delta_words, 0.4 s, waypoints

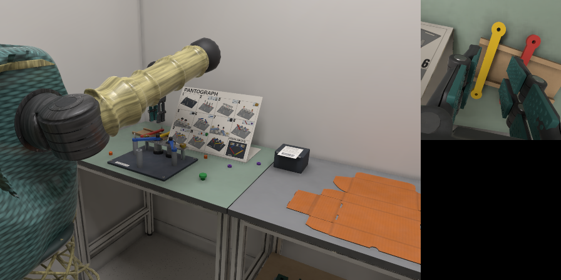R -251 444 1522, 0 100 -1, -82 0 57, 35. Base. Camera 563, 1 34 94, 100 -3 0

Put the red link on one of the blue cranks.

R left 14 down 36 away 86 tipaway 1 cw 1 tipright 1 open 1
